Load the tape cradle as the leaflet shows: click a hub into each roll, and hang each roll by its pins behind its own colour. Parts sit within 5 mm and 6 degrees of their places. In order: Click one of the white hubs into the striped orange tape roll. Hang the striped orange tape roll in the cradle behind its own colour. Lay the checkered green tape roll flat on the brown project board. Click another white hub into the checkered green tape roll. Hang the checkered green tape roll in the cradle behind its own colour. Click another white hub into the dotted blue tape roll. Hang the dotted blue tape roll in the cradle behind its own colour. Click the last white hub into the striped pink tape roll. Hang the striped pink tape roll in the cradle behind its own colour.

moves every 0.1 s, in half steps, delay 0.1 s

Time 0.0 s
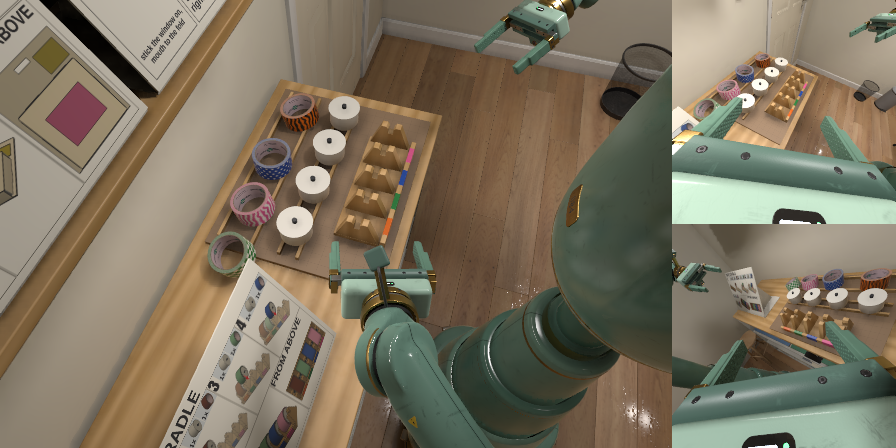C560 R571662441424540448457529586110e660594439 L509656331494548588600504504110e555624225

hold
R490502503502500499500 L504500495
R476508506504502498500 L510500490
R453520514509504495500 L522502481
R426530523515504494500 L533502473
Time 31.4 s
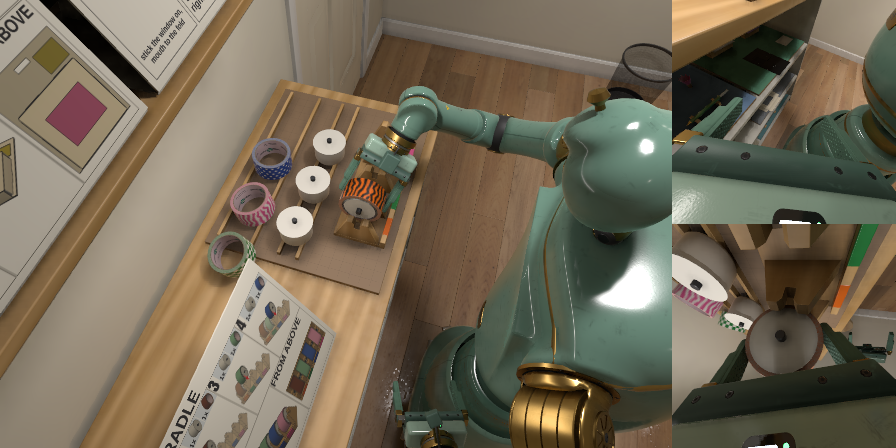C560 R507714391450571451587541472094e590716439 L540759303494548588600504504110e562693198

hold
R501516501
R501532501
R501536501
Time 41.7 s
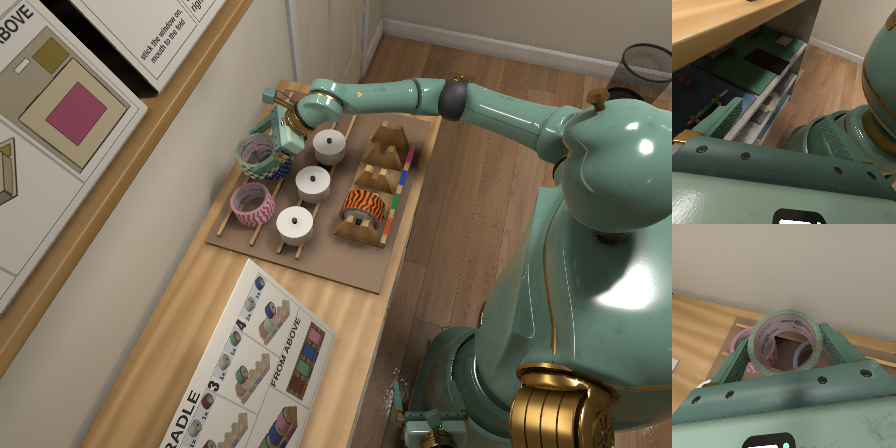C560 R447707422423564493486494599093e559687440 L540759303494548588600504504110e562693198

R529502611496514507500
R529502611496512507500
R529502608496512504500
R526502599496512504500
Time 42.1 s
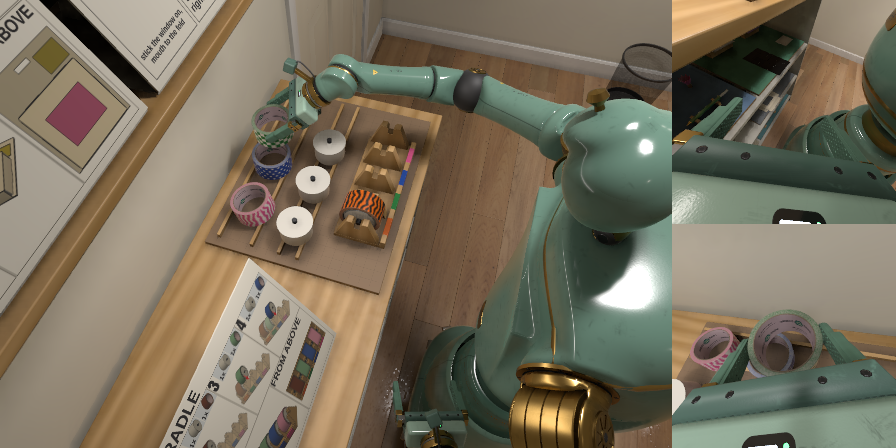C560 R453708445420559499495496600093e569689447 L540759303494548588600504504110e562693198

R520502573499508504500
R513500548499506504500
R507498522
R503500508
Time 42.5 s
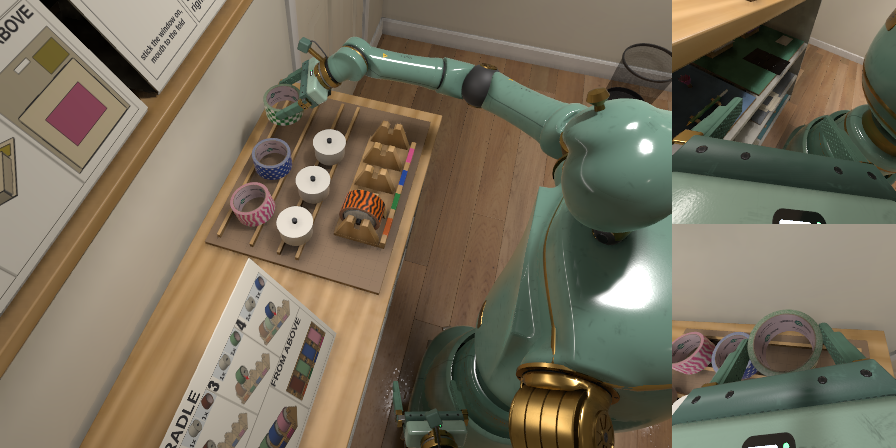C560 R458708462418557503502498600093e574689450 L540759304494548588600504504110e562693198

hold
hold
hold
R501508499
R501522499
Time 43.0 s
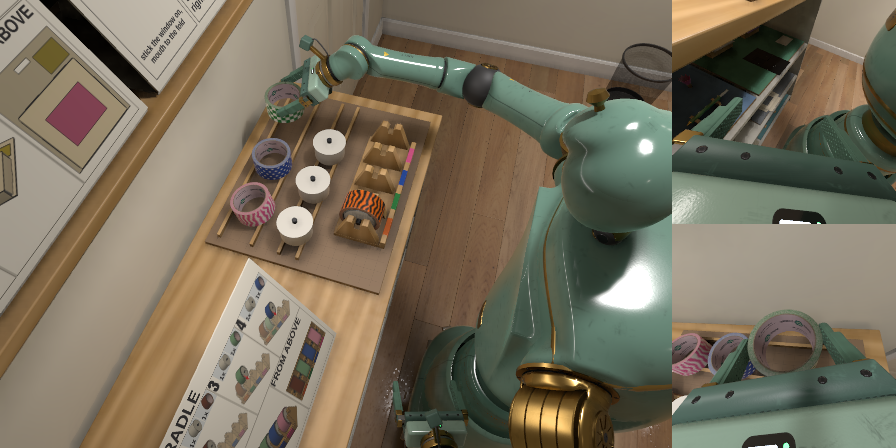C560 R458709463418557503503498600093e574689450 L540759304494548588600504504110e562693198

R501544499
R503558500
R503558500
R503548500
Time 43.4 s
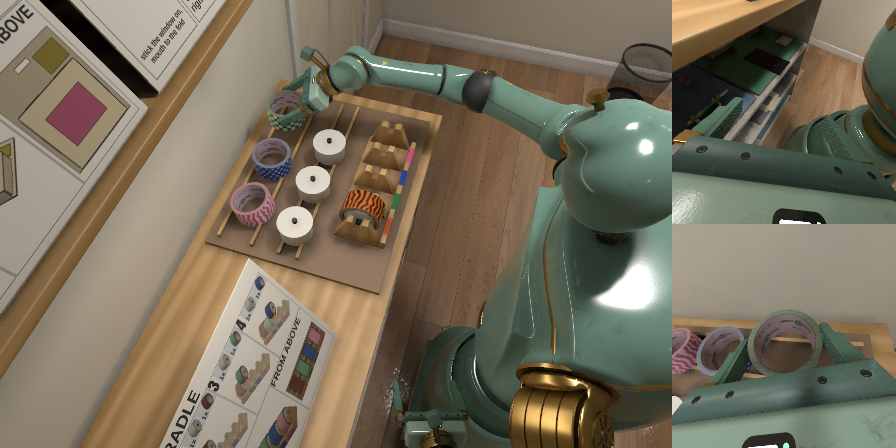C560 R458717463418557503502498600093e575692449 L540759303494548588600504504110e562693198

R501534499
R501522499
R501510499
hold
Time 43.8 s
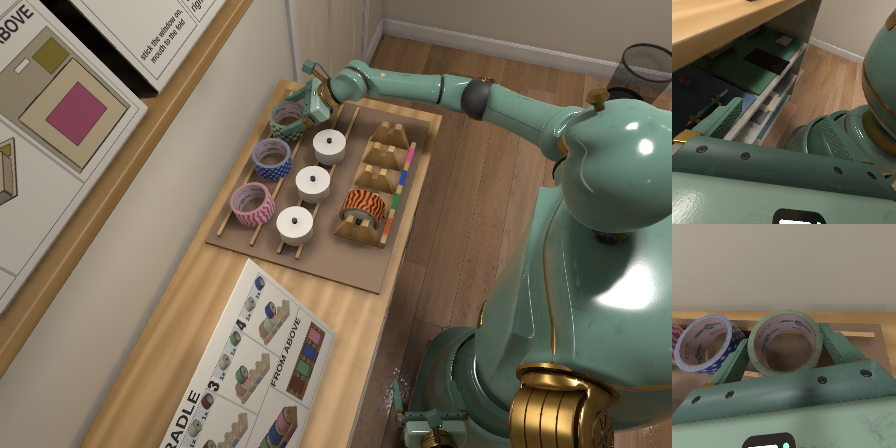C560 R458726463418557503502498600093e575696447 L540759303494548588600504504110e562693198

hold
R500498500500500500517
hold
hold
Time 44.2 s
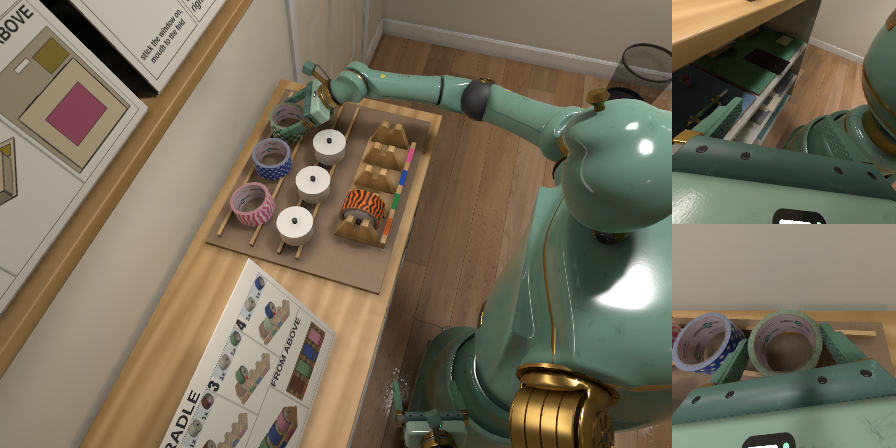C560 R458726463418557503502498600110e575696447 L540759303494548588600504504110e562693198

hold
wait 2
R501486501
R504470498
R514452491499500499500
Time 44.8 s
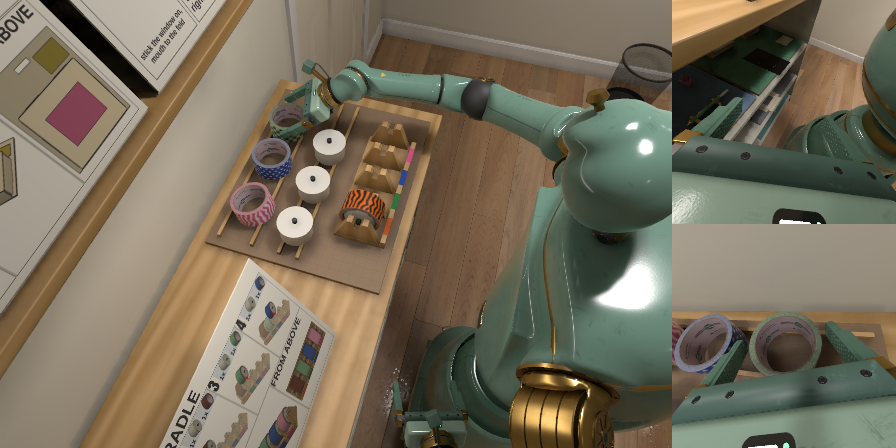C560 R458724463418557503502498600110e575696447 L540759304494548588600504504110e562693198

R527444482498498496500
R552452466500496494500
R574468451500496492500
R585478445498496490500
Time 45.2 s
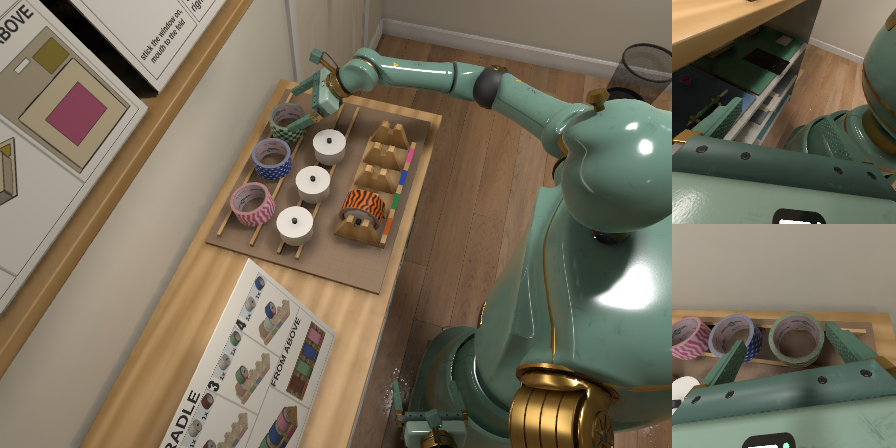C560 R467714457419559502501498600110e581691452 L540759303494548588600504504110e562693198

R587480444498494490500
R582482445498494490500
R576484450500496492460
R556488462498496493460
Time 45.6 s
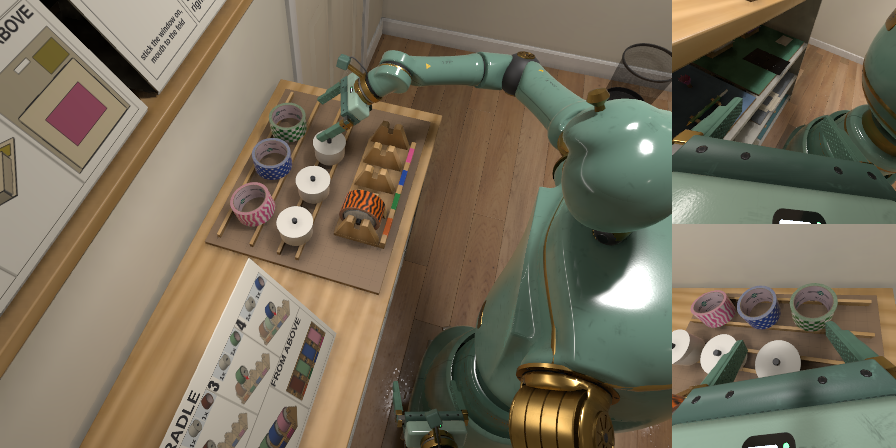C560 R484710445423564499498499600108e595687458 L540759304494548588600504504110e562693198

R536492476498496496460
R516498488498498496470
hold
hold
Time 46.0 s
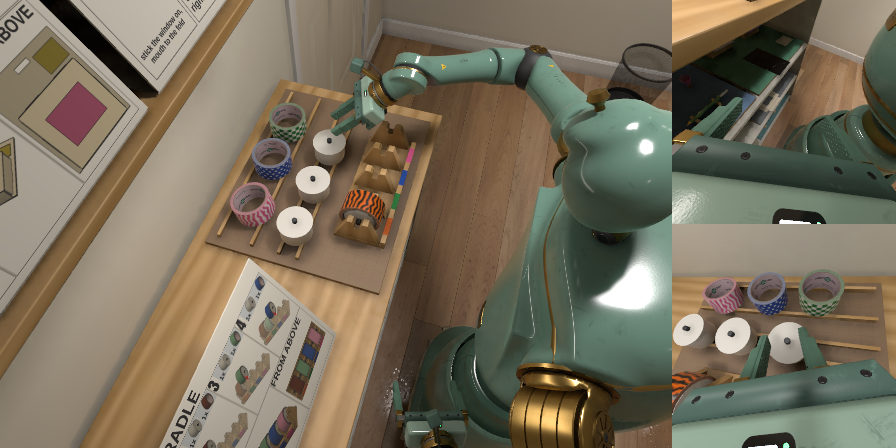C560 R491709441425566498497500600040e601684459 L540759303494548588600504504110e562693198

R501500499
hold
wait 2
R493512499500500500497
R484528499501500501494
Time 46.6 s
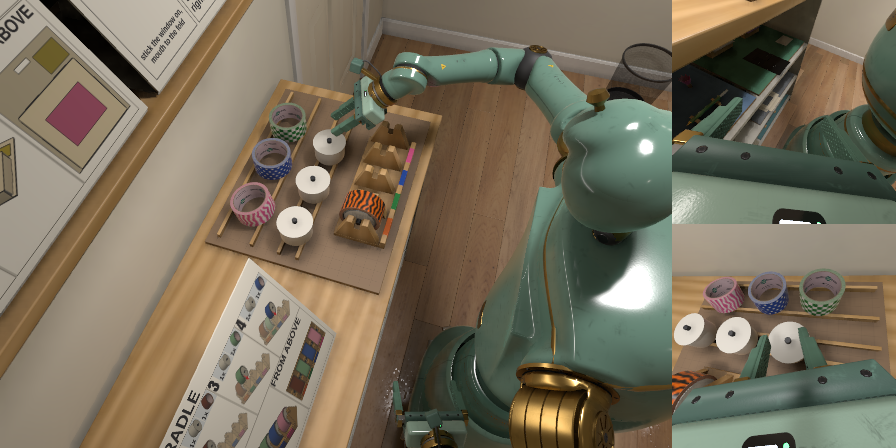C560 R491709441425567498497500600039e601684459 L540759303494548588600504504110e562693198

R480544498
R480552498
R487544499
R496530499
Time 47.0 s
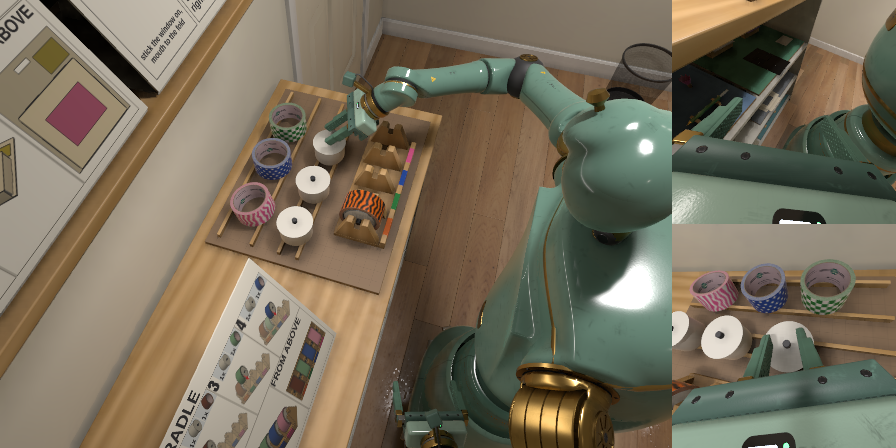C560 R486719440425567498497500600034e598689457 L540759303494548588600504504110e562693198

R501514499
hold
R501500501
R500500500499500501466
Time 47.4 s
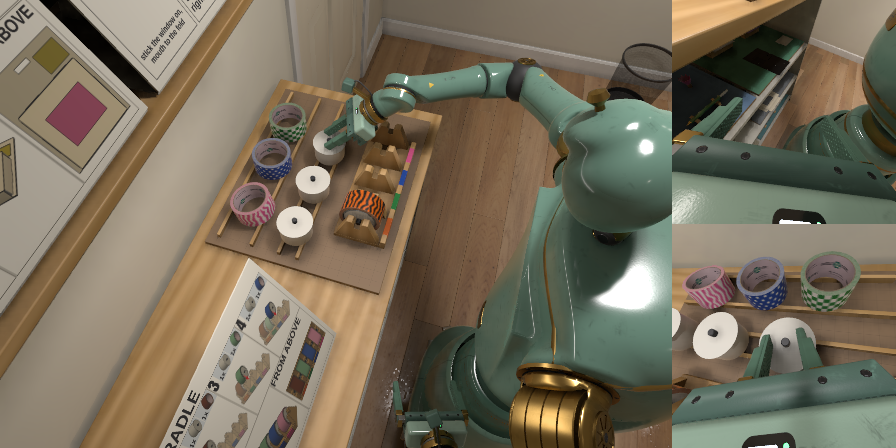C560 R486722440425566498497499600034e598691457 L540759303494548588600504504110e562693198

hold
hold
hold
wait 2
R500484500
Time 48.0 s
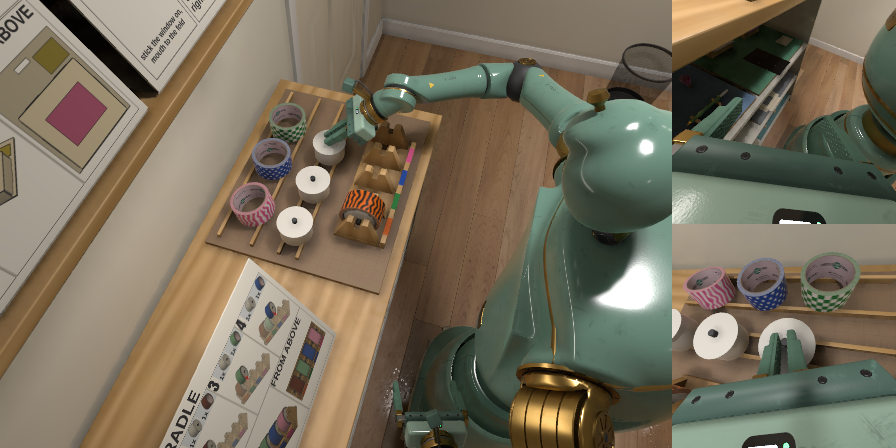C560 R486722440425566498497500600010e598691457 L540759303494548588600504504110e562693198

R499466504499502499500
R493444529500506500500
R487434553500508500500
R481436572500510500500
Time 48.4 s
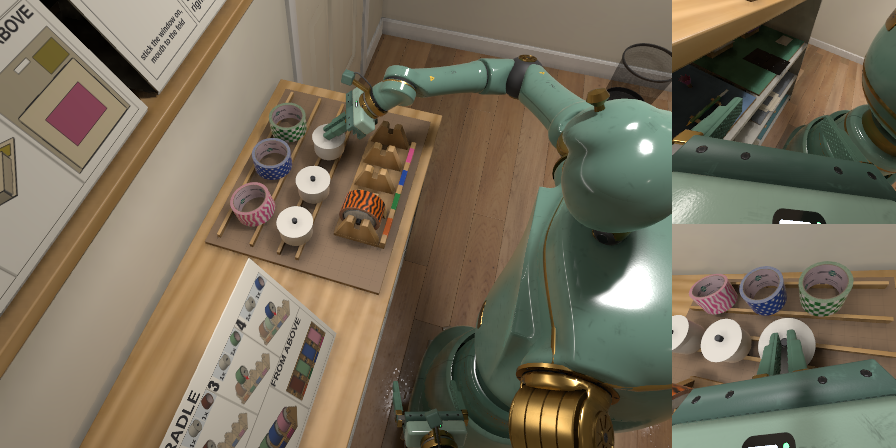C560 R486715443425566499499500600010e597688457 L540759303494548588600504504110e562693198

R478448580500510500500
R482464565501508501500
R489476542
R497488521
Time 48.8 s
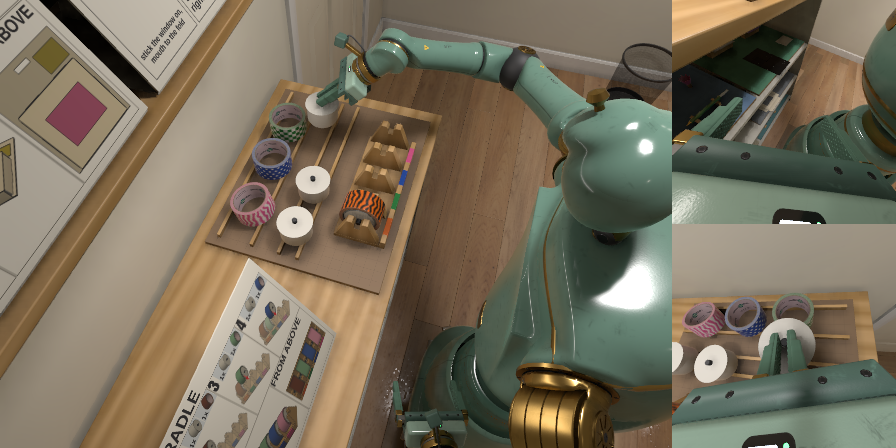C560 R482704458425566503505500600010e594684458 L540759304494548588600504504110e562693198

R500496508500502500500
hold
hold
hold
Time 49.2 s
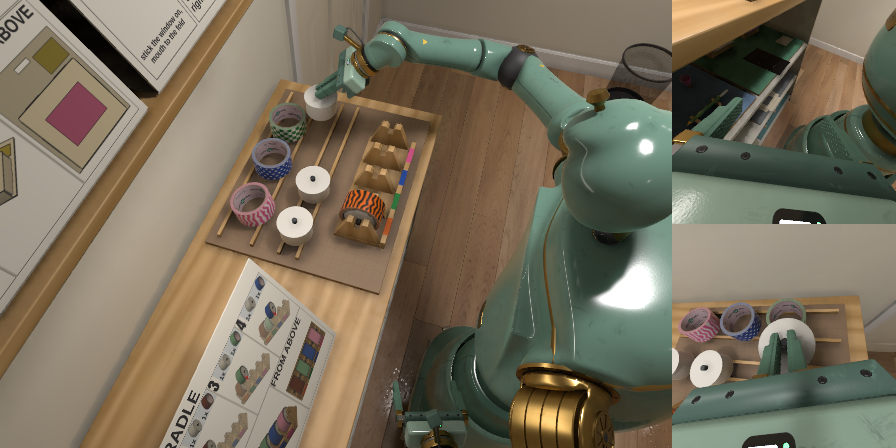C560 R481703461425566505507500600010e593683458 L540759303494548588600504504110e562693198

R477498501
R453498504
R432500506
R424502506
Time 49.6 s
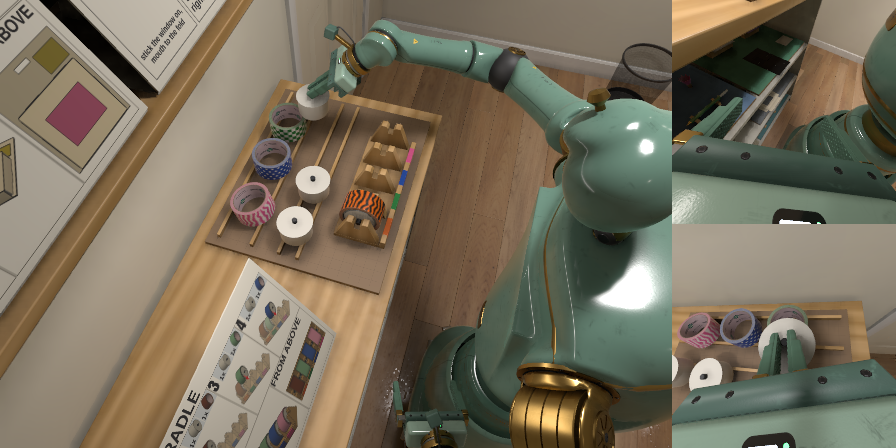C560 R475703461425566504506500600010e588684457 L540759303494548588600504504110e562693198

R424504506
R434512507
R458522505
R485528502
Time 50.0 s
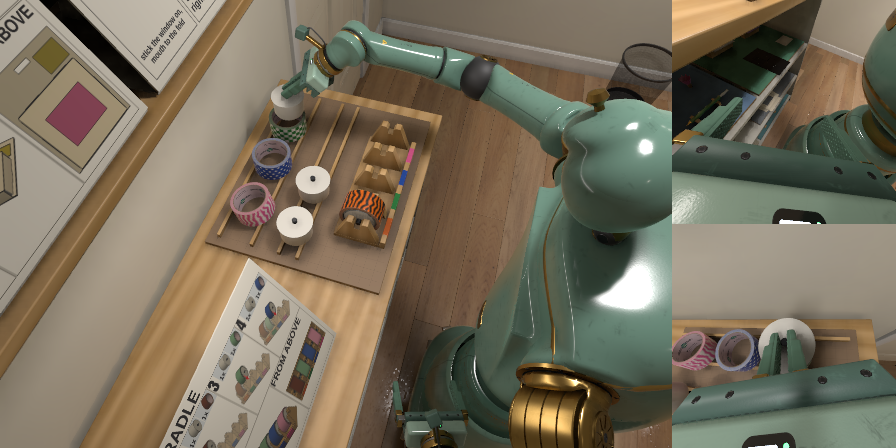C560 R460705463425566504506500600010e572684451 L540759303494548588600504504110e562693198

R499530501
R501534501
R501542499
R501548499
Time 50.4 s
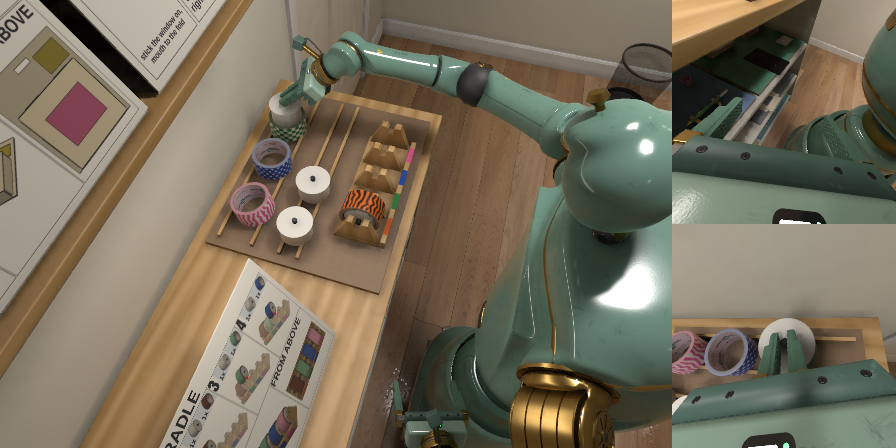C560 R458712463425566505506500600010e570686449 L540759303494548588600504504110e562693198

R503542500
R503534500
R500526500
R500520500
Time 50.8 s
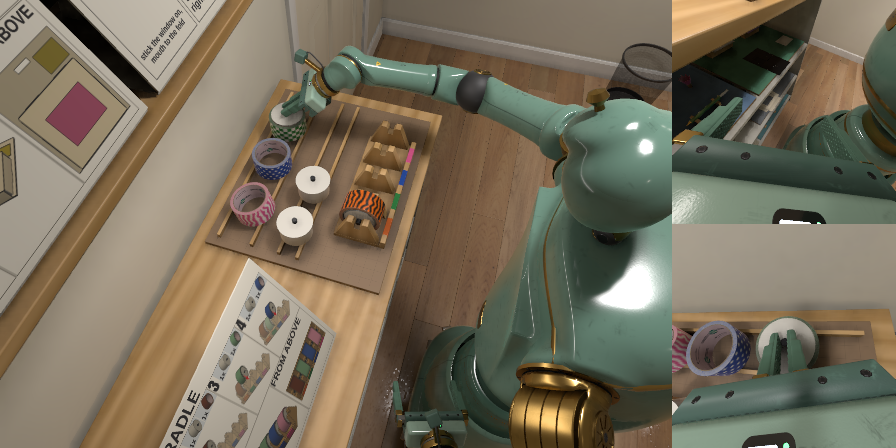C560 R459721463425566505506500600010e571691448 L540759303494548588600504504110e562693198

R503514500
hold
R503508500
R501500501
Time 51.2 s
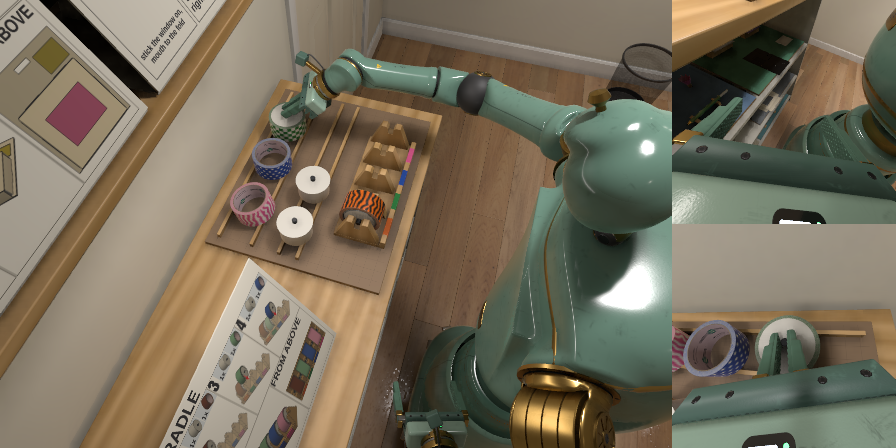C560 R458721463424565505506499600011e571692447 L540759303494548588600504504110e562693198

R501492501
R501486499
R501484499
hold
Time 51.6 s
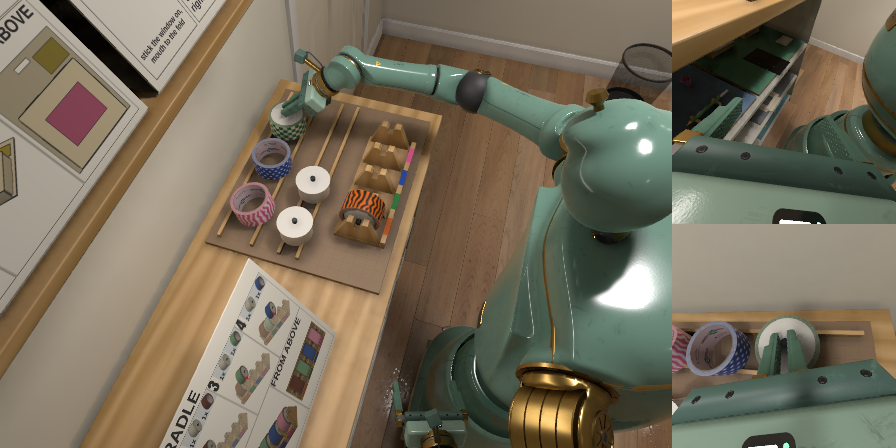C560 R459720463425566505506500600010e571690448 L540759304494548588600504504110e562693198

R500496500
hold
hold
hold
R501502499
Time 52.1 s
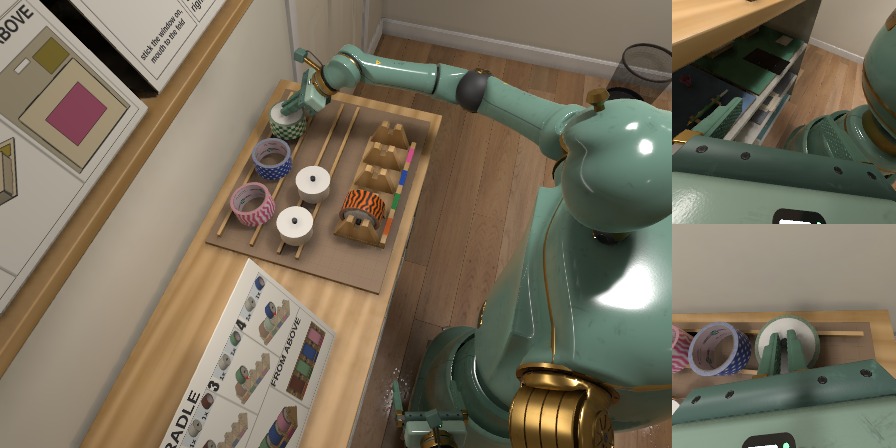C560 R459719463425566505506500600010e571690448 L540759303494548588600504504110e562693198

R503508500
R501508501
R500502500500500500540
R501498499500500500540
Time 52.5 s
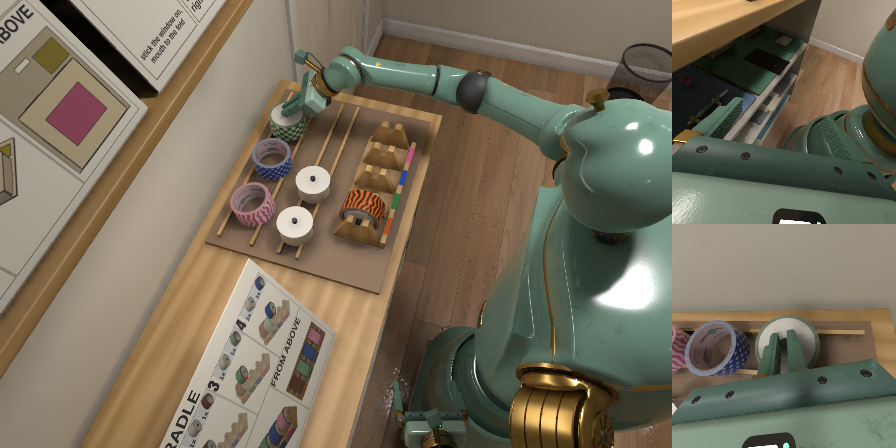C560 R459721463425566505506500600010e571691448 L540759304494548588600504504110e562693198

R501498499500500500540
R501502501500500500540
R500500500500500500540
R501500499500500500530
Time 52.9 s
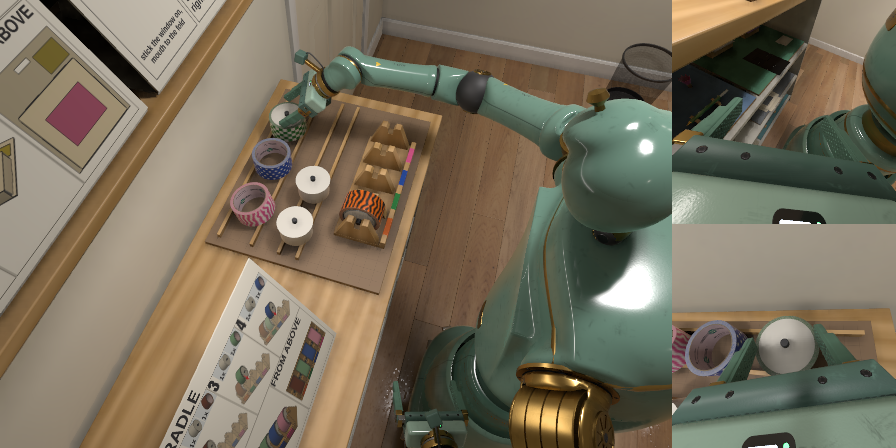C560 R459721463425566505506500600091e571691447 L540759303494548588600504504110e562693198

hold
hold
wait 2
R500512500500500503500
R500528500500500506500
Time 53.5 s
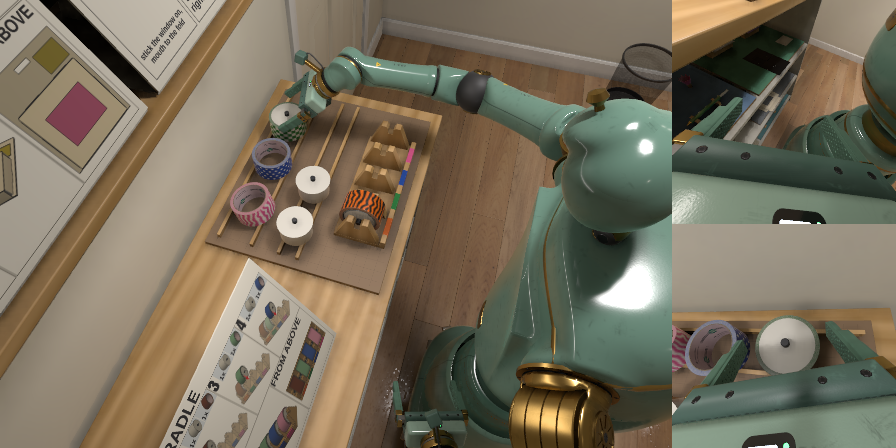C560 R459721463425566505506500600110e571691448 L540759303494548588600504504110e562693198

R500536500500500506500
R501532499500500506500
R501518499
hold
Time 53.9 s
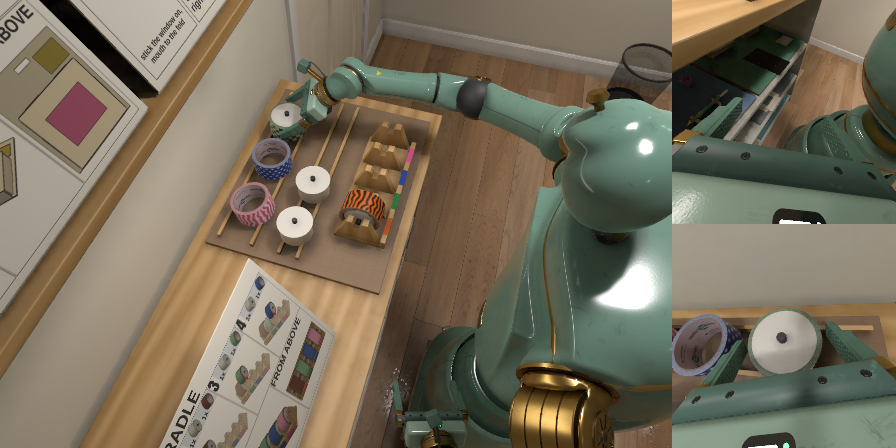C560 R459727463423563505506500600110e572695446 L540759304494548588600504504110e562693198

hold
R500498500500500500460
R500498500500500500460
R500498500500500500460
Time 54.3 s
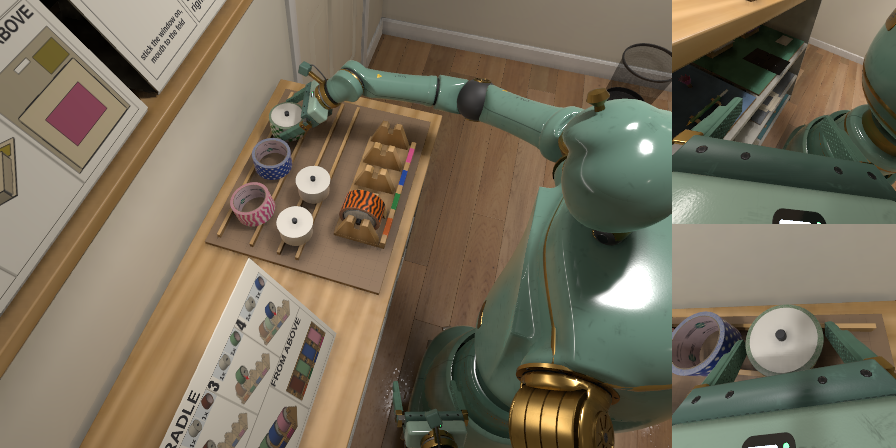C560 R458728463422563505506500600094e573695446 L540759303494548588600504504110e562693198

R500500500500500500490
R500500500500500500490
R500500500500500500490
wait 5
R500484500
R501466499
R505448494494504497500
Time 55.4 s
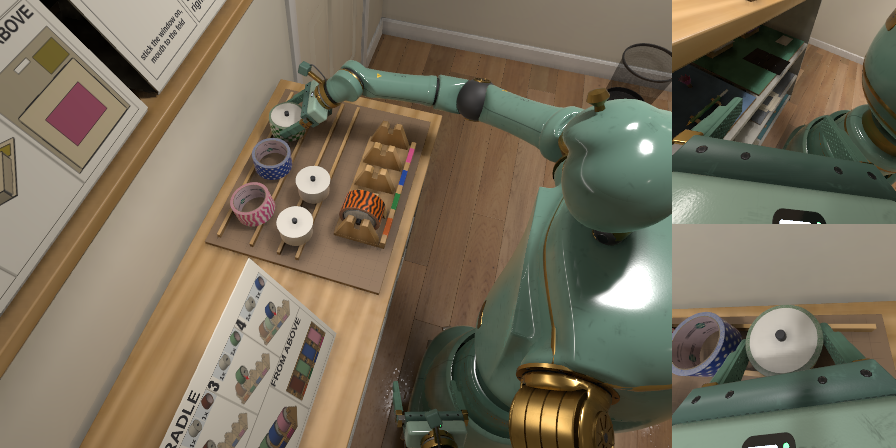C560 R458727463422563505506500600093e572695446 L540759304494548588600504504110e562693198

R513444485487510494500
R522456476478516491500
R528472469473518488500
R531480466471520487500
